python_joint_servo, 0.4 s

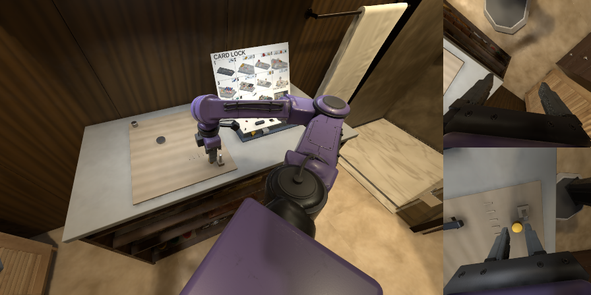R joints 82 93 101 133 -51 -112 18, 361 -344 58, 0 0 -100, -86 51 0, 33. L joints 148 49 57 115 93 109 -161, 408 190 228, 0 0 -100, 0 100 0, 94. Torso joints 697. Base. Head -53 49. Camera 97 -62 549, 39 -52 -76, -80 -60 0
right.servo_j([1.427, 1.616, 1.763, 2.315, -0.895, -1.956, 0.309])
right.gripper.move(0.033)
left.servo_j([2.590, 0.855, 0.987, 2.000, 1.618, 1.899, -2.803])
left.gripper.move(0.094)
torso.move(0.697)
base.move(0.000, 0.000, 0.000)
head.move(-0.924, 0.862)

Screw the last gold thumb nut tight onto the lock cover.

right.servo_j([1.409, 1.618, 1.738, 2.315, -0.945, -1.911, 0.283])
